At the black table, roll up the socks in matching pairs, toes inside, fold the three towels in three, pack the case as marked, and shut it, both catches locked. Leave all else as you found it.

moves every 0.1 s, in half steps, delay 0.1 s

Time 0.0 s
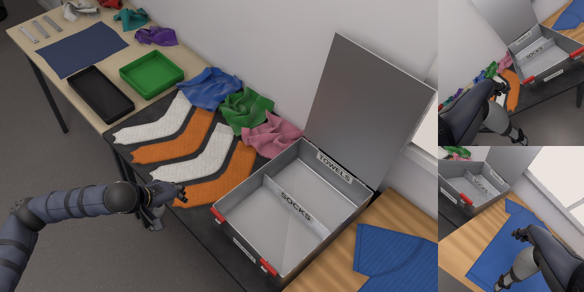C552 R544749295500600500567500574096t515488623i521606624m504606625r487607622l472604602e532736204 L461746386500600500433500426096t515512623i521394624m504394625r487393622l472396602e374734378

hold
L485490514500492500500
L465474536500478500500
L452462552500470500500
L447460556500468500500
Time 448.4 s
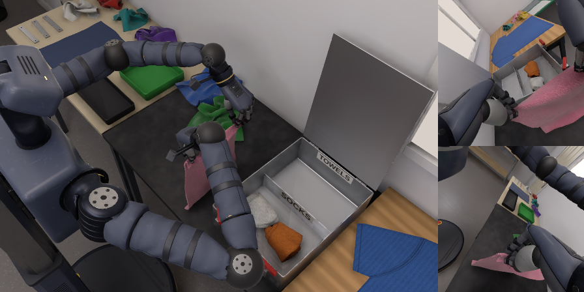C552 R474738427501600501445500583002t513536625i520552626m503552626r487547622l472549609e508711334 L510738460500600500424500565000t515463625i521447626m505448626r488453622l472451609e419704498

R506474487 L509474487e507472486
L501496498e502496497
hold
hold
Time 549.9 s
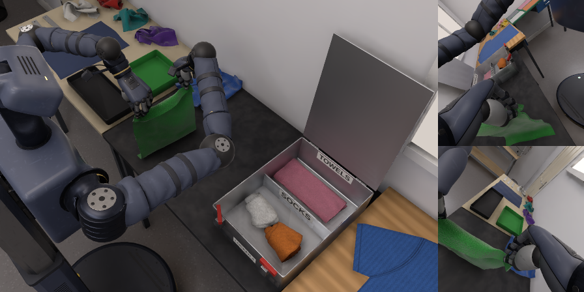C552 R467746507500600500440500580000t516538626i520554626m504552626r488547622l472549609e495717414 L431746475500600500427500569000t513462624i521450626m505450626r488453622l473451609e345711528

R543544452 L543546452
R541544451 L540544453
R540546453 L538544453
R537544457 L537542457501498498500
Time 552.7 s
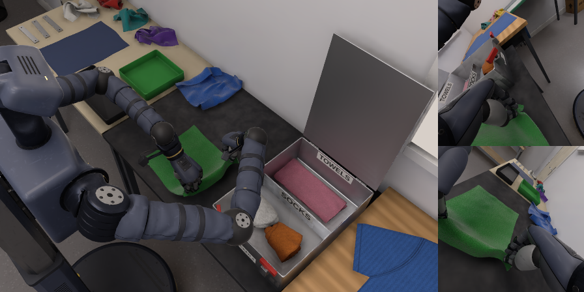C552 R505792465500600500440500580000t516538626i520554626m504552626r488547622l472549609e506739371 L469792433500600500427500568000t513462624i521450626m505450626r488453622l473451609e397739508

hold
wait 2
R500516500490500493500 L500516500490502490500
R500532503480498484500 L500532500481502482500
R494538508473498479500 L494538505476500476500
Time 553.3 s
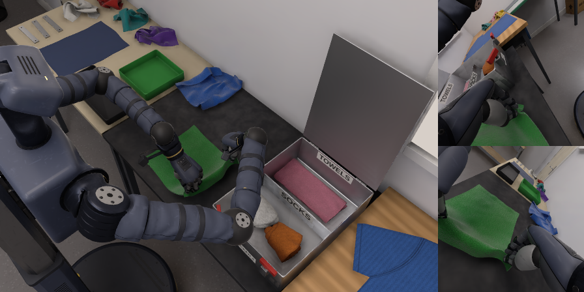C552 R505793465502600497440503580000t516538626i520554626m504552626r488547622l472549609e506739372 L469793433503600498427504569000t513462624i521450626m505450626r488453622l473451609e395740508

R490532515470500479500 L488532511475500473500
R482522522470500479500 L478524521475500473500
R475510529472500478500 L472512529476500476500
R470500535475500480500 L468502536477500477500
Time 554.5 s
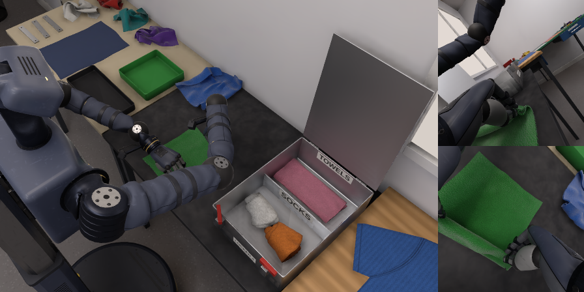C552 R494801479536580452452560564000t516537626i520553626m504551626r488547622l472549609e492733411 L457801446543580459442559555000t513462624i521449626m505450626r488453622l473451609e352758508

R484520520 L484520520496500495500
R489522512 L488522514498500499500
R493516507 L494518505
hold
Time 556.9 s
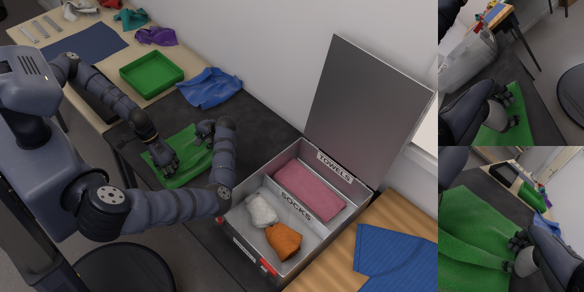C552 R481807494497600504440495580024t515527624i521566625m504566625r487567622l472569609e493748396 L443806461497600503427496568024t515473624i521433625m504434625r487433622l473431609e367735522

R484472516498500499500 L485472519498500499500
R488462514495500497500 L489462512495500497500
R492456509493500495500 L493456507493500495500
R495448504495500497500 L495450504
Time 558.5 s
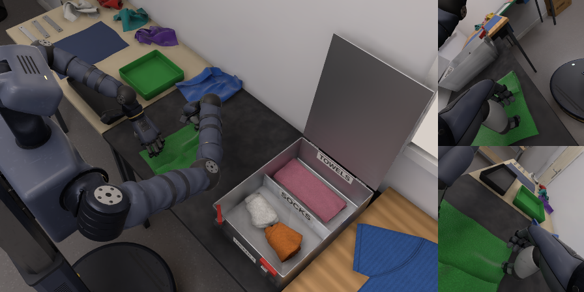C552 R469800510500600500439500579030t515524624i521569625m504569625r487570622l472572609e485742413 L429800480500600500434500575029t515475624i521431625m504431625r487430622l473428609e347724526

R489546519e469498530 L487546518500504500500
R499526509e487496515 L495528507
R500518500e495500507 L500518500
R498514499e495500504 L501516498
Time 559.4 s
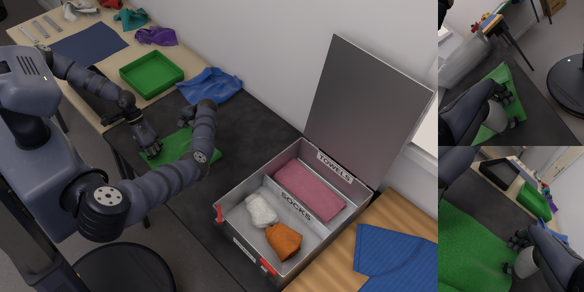C552 R466810514500600501439499579030t515524624i521569625m504569625r487570622l472572609e477742421 L427810484500600500436500577029t515476624i521432625m504431625r487430622l473428609e345728524

Rt500505500i500496500m500496500r500495500l500495500 Lt500496500m500504500r500505500l500505500
Ri500496500r500495500l500495500 Li500503500m500504500r500505500l500505500
Rt500504500i500496500m500496500r500495500l500495500 Lt500496500i500504500m500504500r500505500l500505500
Rt500504500i500496500m500496500r500495500l500495500 Lm500504500r500505500l500505500
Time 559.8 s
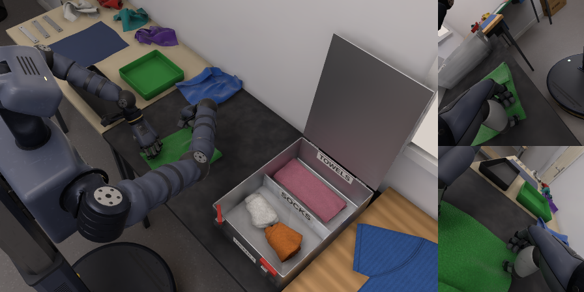C552 R466810514500600501439499579022t515528624i521565625m504565625r487564622l472567609e477742421 L427810483500600500436501577022t515472624i521434625m504435625r487435622l472434609e345728524

Ri500496500m500496500r500495500l500495500 Lt500496500i500504500m500504500r500505500l500505500
Rt500504500i500496500m500496500r500495500l500495500 Lt500496500i500504500m500504500r500505500l500505500
Rt500504500i500495500m500496500r500495500l501495500 Lt500496500i500504500m500504500r500505500l500505500
Rt500504500i500495500m500496500r500495500l501495500 Lt500496500i500504500m500504500r500505500l500505500
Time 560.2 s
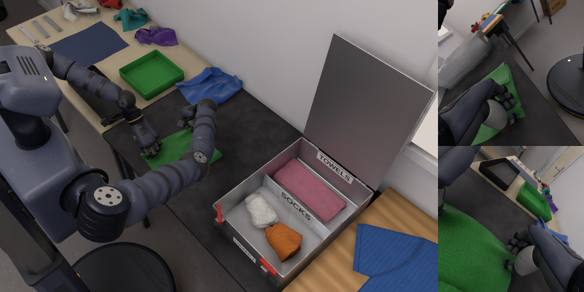C552 R466810514500600501439499579014t515532624i521560625m504560625r487558622l472560609e477742421 L427810483500600500436501577013t515468624i521439625m504440625r487442622l472440609e345728524

Rt500505500i500495500m500496501r500495500l500495500 Lt500496500i500504500m500504500r500505500l500505500
Rt500505500i500495500m500496501r500494500l500495500 Lt500496500i500504500m500504500r500506500l500505500
Rt500505500i500495500m500496500r500494500l500495500 Lt500496500i500504500m500504500r500506500l500505500
Rt500506500i500494500m500495500r500495500l500495500 Lt500495500i500504500m500504500r500506500l501505500
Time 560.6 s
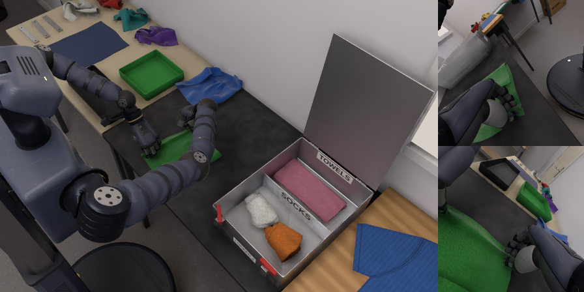C552 R466809514500600501439499579004t515535625i521555626m504555625r487551622l472554609e477742421 L427810483500600500436500577005t515465624i521444625m504445625r487448622l472447609e345728524

Rt500507500i500494499m500495500l500496500 Lt500494500i500505500m500505500
R501508498t500503499i500493498m500494500 Li500505500m500505500
Rt501511497m501497498 Lt500498499i500506499m500506500
Rt502523492i498487495m501494496 Lt501493498i500503499m500502499
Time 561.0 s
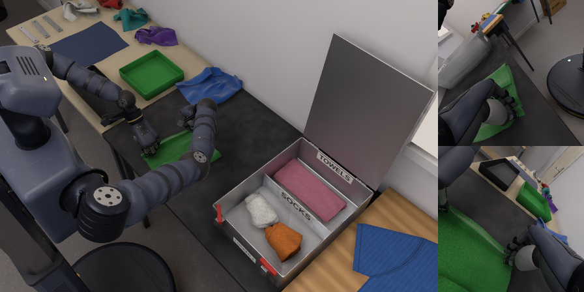C552 R466809514500600501439499579002t515535626i522552626m503551627r487547622l472549609e477742421 L427809483501600500436501577002t514465626i521447626m504448626r487453622l473451609e345728524

Rt504534485i497482492m501491495 Lt502480494i499509496m500504497
Rt504537483i498480491m501490495 Lt503469488i499514494m501506496
Ri497480491 Lt505462483i498519492m501509495
Lm501510495
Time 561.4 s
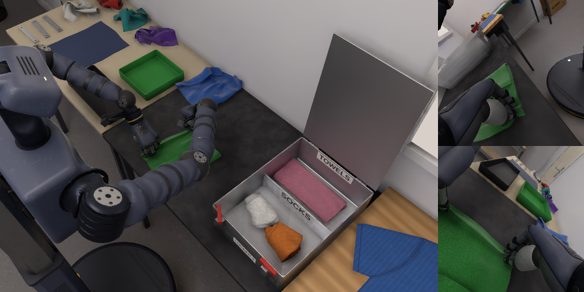C552 R466809514500600501439499579000t514537625i522553626m505552626r487547622l472549609e477742421 L427809483501600500436500577001t515463625i522447626m504448626r487453622l473451609e345728524

hold
hold
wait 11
R507494493502500504500 L505494493507502507500
R512482486505500506500e534498472 L509480487515504513500
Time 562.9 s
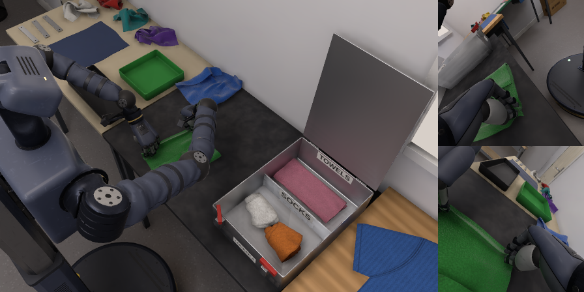C552 R466809514500600501438499579000t514538625i521553626m505552626r487547622l472549609e477742421 L427809484500600500436500577000t514462625i524448626m504448626r487453622l473451609e345728524

R516474480508500506500 L516472477519504515500t505465483e552478509
R518470474510500507500 L519472472519500515500
R521472470509500508500 L522474469519500515500
R522476469509500508500 L523476467519500515500
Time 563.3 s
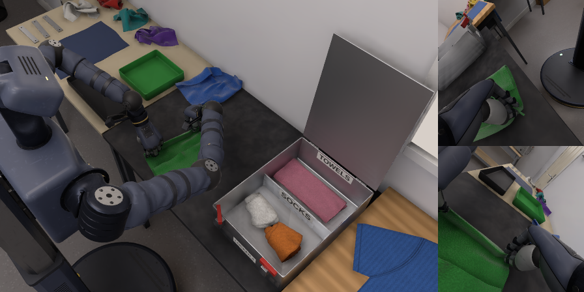C552 R470804510495600507439491579000t514538625i522553626m505552626r487547622l472549609e485742413 L430804479489598513439482577000t514461625i525448626m504448626r487453622l473451609e354725526

R524482466510500507500 L527480465520500514500
R526486462508500506500 L529484462520500514500
R527488461507500507500 L529488459520500514500
R527492461509500508500 L529492459519500515500
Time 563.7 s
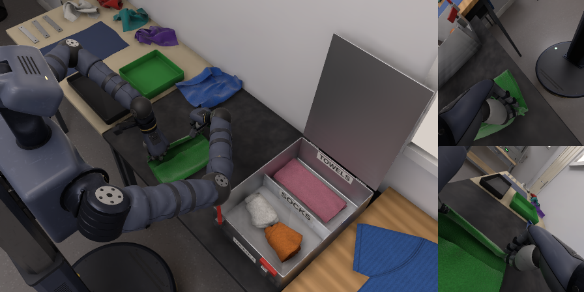C552 R475800503490599514439483578000t514538625i522553627m505552626r487547622l472549609e492744403 L435800472478594527442465573000t514461625i524448626m504448626r487453622l473451609e370723525

R527500461509500508500 L529498459519500515500
R526502462508500506500 L529504459517500514500e590496462
R525506464508500506500 L526508462518500513500
R526512467508500506500 L524510466518500513500
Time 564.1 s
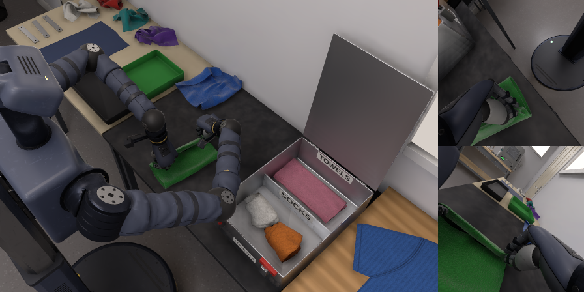C552 R480799495486597520441475577000t514538625i522553627m505552626r487547622l472549609e496747392 L441800464468587539446450568000t514461625i524449626m504448626r487453622l473451609e389723518

R521516470505500506500 L521516470513500509500
R517518475 L517520475507500505500
R513522482 L514522480
R509522487 L510522485i495517492
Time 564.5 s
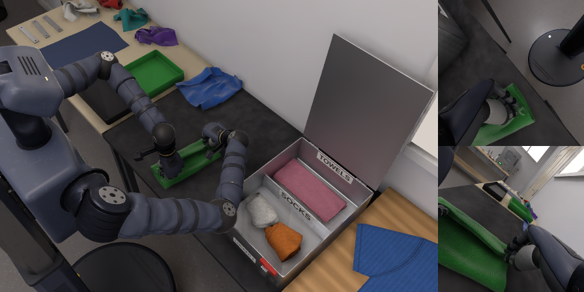C552 R485803489482596523442471576000t514538625i522554627m505552626r487547622l472549609e496751386 L445803459463581546449441563000t514461625i524449626m504448626r487453622l473451609e402725511

R505514493 L504514491500500500500
hold
L500500500i498519491
hold
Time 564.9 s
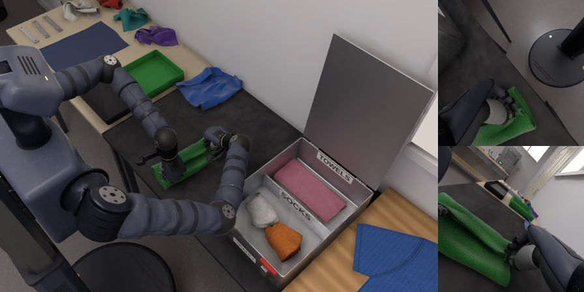C552 R486805488482596523442471576000t514538625i522554627m505552626r487547622l472549609e495752385 L446805457463581546449441563000t512461625i521447626m504448626r487453622l473451609e404727508

hold
hold
R502502497495498497500t504531485i498481492m499492495r500501500l500502500 L503500502489500492500t506469486i499516493m501508496r500498500l499498500
R502502494491498492500t502515493i499494497m499501498r500507500l499507501e512482504 L506502502478500482500t504486494i500505497m500499498r499490501l500494500
R503500492488500489500t501496498i500504498m499511499r500516500l499517501 L504502501473500479500t503505499i500492499m500490500r500486501l498483501
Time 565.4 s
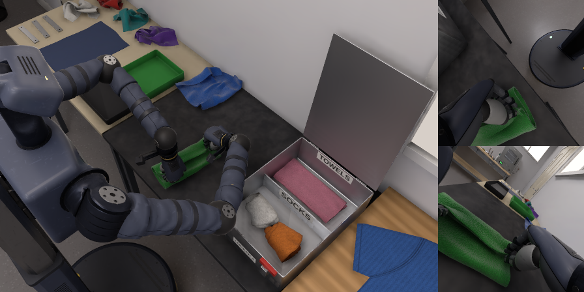C552 R486806487483596522441472576000t514538625i521554627m505552626r487547622l472549609e496751385 L446805457465583543448444565000t512461625i521447626m504448626r487453622l473451609e402727509

R506500492487500491500t502489499i501512499m500511499r500517500l500517500 L503504495473500479500t502512500i500487501m500487500r500486500l500484500
R508500489487500491500t502488500i500514499m500512500 L508502491473500479500t503514500i500487499m500488500r501492499
R512500486487500491500i500510500m500506501r500506500l501505499 L509502487473500479500i500493499m500494499r501493499l501495499
R514500483487500491500t500497500i500503500 L510500485473500479500t500503500m500499500r500496499
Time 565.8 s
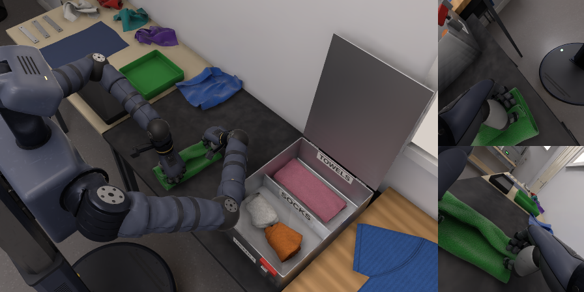C552 R487806485490599513439484578020t515529624i521564625m504565625r487565622l472567610e498747386 L448806456479594526441466574020t515470624i521435626m504434625r487437622l472434609e391731515

R513502482487500491500t499500500i500499500m500499500 L511500484473500479500
R513502482490500490500 L513500485477500481500i500501500
R514502483491500492500t500504500r500495500l500496500 L513500485480500484500t500495499i500500501r500504500l500504500
R516502480490500493500t501508499i500498500m500498500 L513498482483500486500t501492498i500502500m500501499
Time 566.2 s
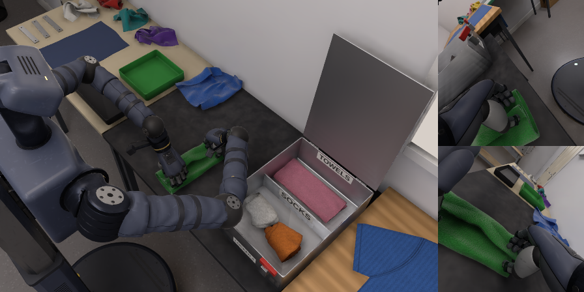C552 R490806481497600504439495579025t515527624i521567625m504567625r487567622l472569609e500744385 L451806452494599508438490578025t515474624i521433625m504433625r487433621l472431609e383735517

R518500478492500494500t501508498i500497499m500498499 L514498480485500490500t501493499e494508498
R518496478t500505499r500498500l500498500 L515498479490500493500t500497500
R516494477498500499500t499494501i500501500m500501500r500504500l500504500 L518494478493500495500t499506501i500499500m500499500r500496500l500496500
R515488479i500503501m500502501 L518486478498500499500t499507502m500499501
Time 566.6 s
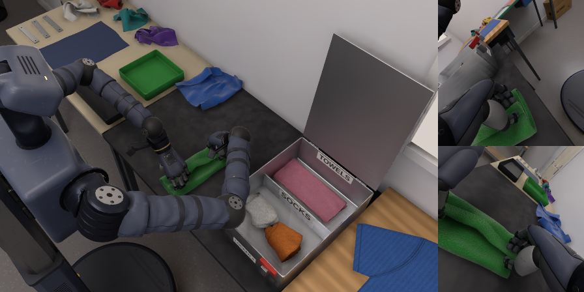C552 R494806477501600499439501579015t516535623i521564624m504565624r487562622l472565609e502742383 L455806447502600498438503578017t516467623i521435625m504434624r487437621l472435609e381738517

R514478480i500502501 L515478481502500501500t500507501
R511464488502500501500 L509466487505500503500t500502500
R507456493503500502500 L506458492507500505500t500499500
R502450497e514476488 L503450495
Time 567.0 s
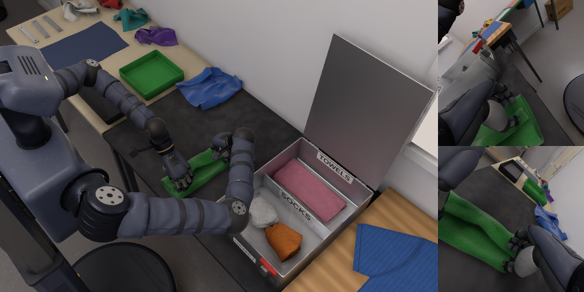C552 R497801473501600500439501579024t515528624i521567625m504566625r487566622l472569609e504740379 L458802443501600498438502578026t515474625i521434625m504433625r487433621l472431609e385737515

R500450497e515472493 L501450498t500499500
R500466500 L500468500
L500488500
L500498500
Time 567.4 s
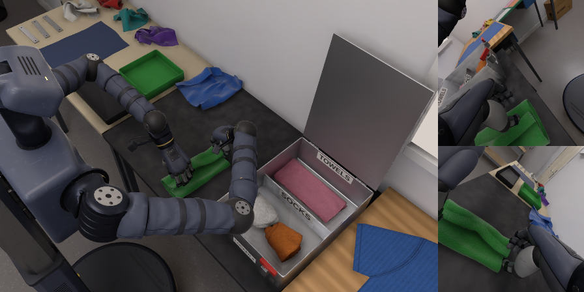C552 R497792473500600501438500579024t515528624i521566625m504566625r487567622l472569609e507735377 L458792443500600500438500578024t515473625i521434625m504433625r487433621l472431609e387732517

hold
R496502502t500503500i500496500m500496500r500495500l500496500 L498502503498500499500t500495500i500503501m500505500r500504500l500504500
R479508512495498497500t500504500i500495500m500495500r500494500l500495500 L489506519493496493500r500505500l500505500
R463516525489496492500i500495500m500495500r500494500l500495500 L482514536485492487500t500495500i500505500m500506500r500505500l500505500
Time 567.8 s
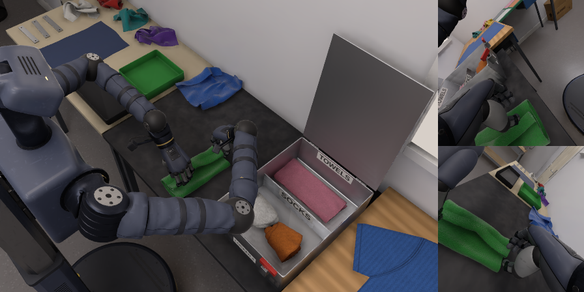C552 R497792473500600501439500579023t515528624i521566625m504565625r487565622l472568609e506736377 L458792443500600500438501578022t515472625i521434625m504434626r487434621l472432609e387732517

R456518532487498491500t500503500i500495500m500495500r500494500l500495500 L479520544480494484500t500495500i500507500m500506500r500505500l500505500
R457520531488500489500t500503500i500495500m500495500r500494500l500495500 L482522543480498484500t500495500i500507500m500506500r500505500l500505500
R462522523490500490500t500503500i500495500m500495500r500494500l500495500 L487522537485500487500t500495500i500507500m500506500r500505500l500505500
R469522517492500494500t500503500i500495500m500495500r500494500l501495500 L488524531490500490500t500495500i500507500m500506500r500505500l500505500
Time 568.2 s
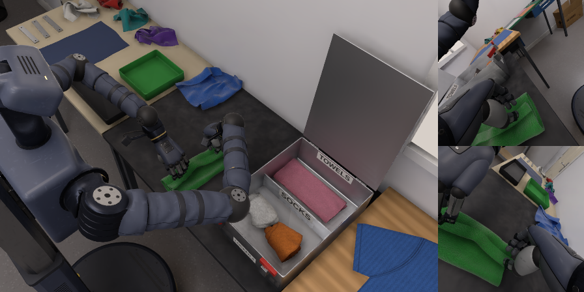C552 R489796478507599492438510578011t515533624i521559625m504559625r487557622l472561609e504736387 L455796451511599487436517575008t515465625i521442626m504443626r487441622l472439609e372736520

R475524514t500503500i500495500m500495500l501495500 L491526523493500495500t500495500i500506500m500505500r500505500l501505500
R482524512t500504501i500494500m500495500l500495500 L493526517t500495500r500505500l501505500
R490524508 L496522509t501492498i499506498m500503499
R498522503t500505500 L498522503t502485494i499509496m500505498e500506497
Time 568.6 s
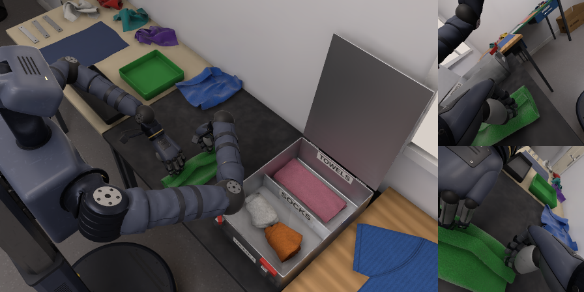C552 R484801481509599488438515577001t515536624i521553626m504552626r487551622l472555609e501737392 L453801456516597482437524574000t515460625i521448626m504449626r487447622l473446609e365739520

R500520500t500503499 L498520499m500504498e502504497
R498518499t501510497i500495498m500497499 L500518500t501492497i500506498m500502499e502506497
R498516499t502520492i499488495m501494497r500498500l500499500 L500516500t500499499i500503499m501500500e501508496
R500514500t504529486i498482492m501492496r500496500l500496500 L498516499t501493497i499509497m501502499r500504500l500503500e501508496
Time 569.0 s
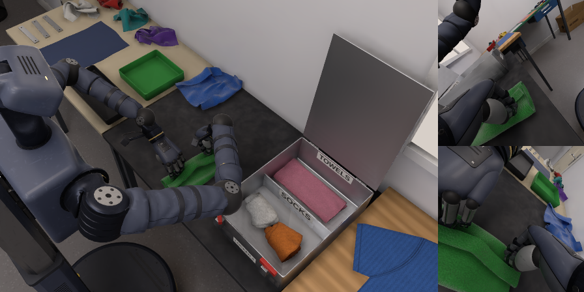C552 R483805482509599488438515577000t515540624i521550626m504550625r487551622l472553609e500739393 L453805456516597482437524574000t515456624i521448626m504451625r487449622l473447609e365740520

R500512500t504528485i498481491m501492496 L500512500t503481492i498514494m501505497l500504500
R500512500t504526486 L500512500t504471485i498519491m500508495
Lm500507496
L500504500
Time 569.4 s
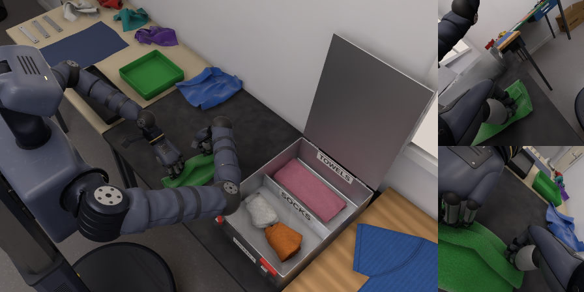C552 R483808482509599489438515577000t514545623i521550625m504548625r487547622l472549609e499741393 L453808456516597482437524574000t514455623i520449626m504451624r487452622l473451609e365741519

hold
hold
R503504495503500502500t505521489i499485493m500496497r500502500l500502500 L502502497504500505500t505479489i499516493m501504497r500498500l499498501
R507504493507500505500t503503498i500502500m499507501r500507500l498511501 L505502493510500510500t503497498i500501499m500493501r500493500l498492501
R508504491507500505500t501483502i501514501m500517501r499523502l499522501 L506502492512500511500t502519502i501484500m500480503r500483501l498481501
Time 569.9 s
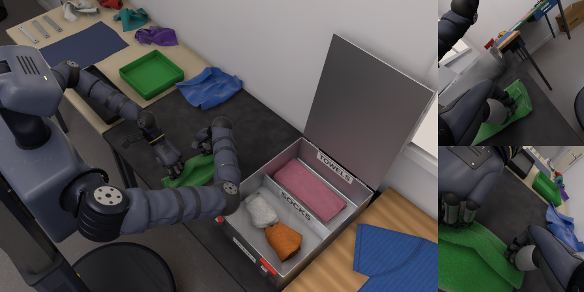C552 R483808482509599490438513577000t514545623i520550625m504548625r487547622l472549609e499741393 L453808456515597483436523574000t513454622i521449626m504451624r487452622l472451609e366741519

R507504493507500505500t502478502i501520500m500521501r499522500l501522500 L507502493510500507500t502521502i501480500m499479501r500479501l500479500
R505504493505500503500t501477502i501521499m500519500r501519499 L506502495507500505500t501527503i500480500m501482500r501486500l501486499
R505504493502500504500t500483500i500518499m500516500r502513498 L505502496507500505500t501524501i500484499m501487499r501491499l501493499
R503504495502500504500t500488500i500513499m500512500 L503504495505500506500t501520501i499489499m501491500r500495499l501496499
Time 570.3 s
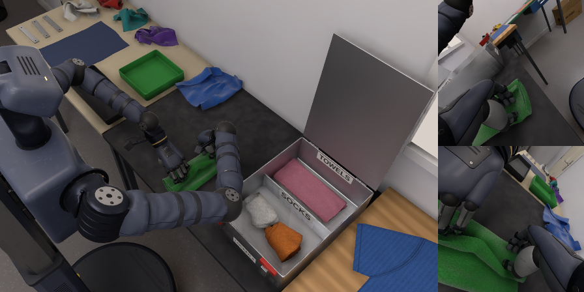C552 R484808480505600495438508578026t515526624i521566625m504567624r487570622l472573610e500742389 L454808455509599490435514575023t515469623i521432625m503431625r488432622l471430610e371739519

R503504495i500509500m500508501r501505499 L502504497504500505500t501515500l501497500
R505504493502500501500t500501500m500506501r500501500l500499500 L504504498t501504501i500496500m500496500r499500500l501499500
R505504493t501512499i500498501m500499501r499494501 L505504496503500502500t501490500i500504501m500502500r500501500
R503504495t501522496i500491500m500495500 L503504495t502477497i500511500m500506500
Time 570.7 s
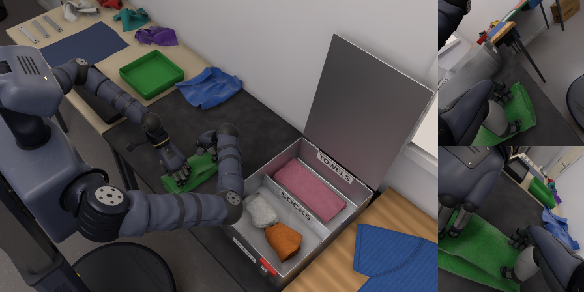C552 R485808479504600496437505578046t515517624i521578624m504577624r488578620l472574610e500743387 L455808454506600493435510576047t515484624i521421624m504422625r487428621l472426609e375739518

R505504496502500501500t502530492i500484498m500491499 L503504495502500501500t503468492i500516498m500509499
R506504495t502523493 L504504498t502475492i500513497r500501500l500501500
Rt501509498i499493499m500496500r500496500l500497500 L504502498502500501500t501490497i500508498m500505499r500504500l500504500
Rt500498502i499497500r500495500l500495500 Lt501500501i500505499m500503500l500505500e509494501
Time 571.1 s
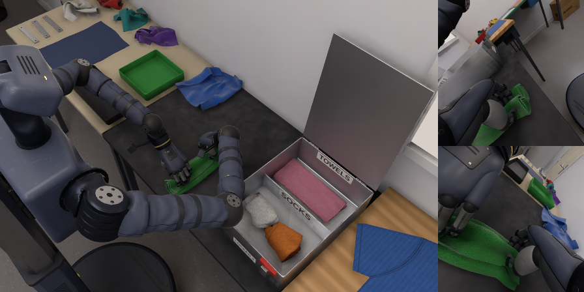C552 R486808478503600498437504578010t516543619i521567624m504570624r487572621l472574610e501743385 L456808453505600494435508576014t515459620i521430624m504429624r488429621l473426609e376739518

R501504498t500494503i500499501e503494502 Lt501504502i500502500m500501500r500504500
Rt500494503r500496500l500496500 Lt500505503i500500501m500500501l500503500
Rt499494503m500500501 Lt500505502r500502500
Rt499496501i500501500m500500501r500497500l500498500 Lt500505502i500499501r500502500l500502500
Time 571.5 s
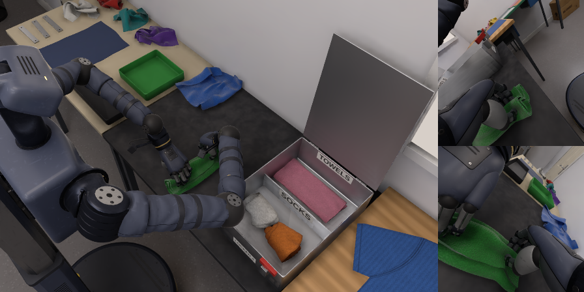C552 R486808478503600498437504578014t516538622i521566625m504568624r487567622l472568610e501742385 L456808453505600495435507576015t515462622i521432624m504431624r488433621l473431609e377738518

Rt499497501l500498500 Lm500501500r500502500l500502500
Rt499497501r500498500 Lt501503501r500502500
Rt500497501i500501501 Lt501503501
Rt500497501
Lt500503501
R501500498r500499500 L500498500r500501500
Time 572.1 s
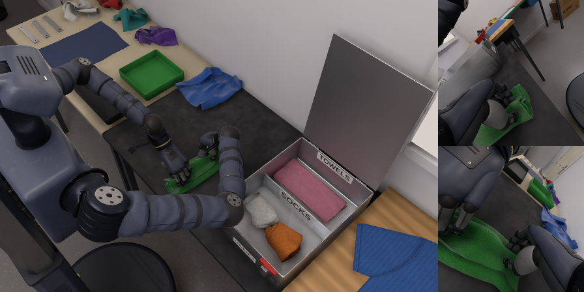C552 R486808478503600498437504578019t516534624i521566625m504568625r487564622l472565610e501742385 L456808453505600495435507576020t515466623i521432625m504431625r488435621l472434609e377738518

R501494498l500499500 L500492500
R501490498 L500490500l500501500
R501486498r500499500 L500486500
R505472493500500503500m500499500 L505470496500500503500
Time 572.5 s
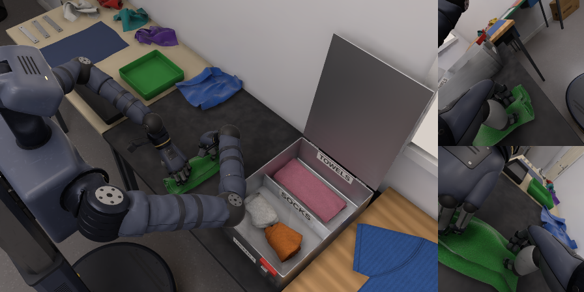C552 R486806478503600497437504578021t515532624i521567625m504568625r487563622l472565610e502742385 L456806453505600495435507576022t515469624i521431625m504432625r488436621l472434609e377737518

R510454490503500502500 L510454490504500505500
R514444488505500503500t500490500i500504500m500503500r500509500l501509500 L513444485508500506500t500506500i500501500r500495500l500495500
R512444486505500503500t500489500i500505500m500505500 L513444485508500506500t500510500i500496500m500496500r500491500l500490500
R507462490r500508500l500508499 L508462489505500503500i500496500
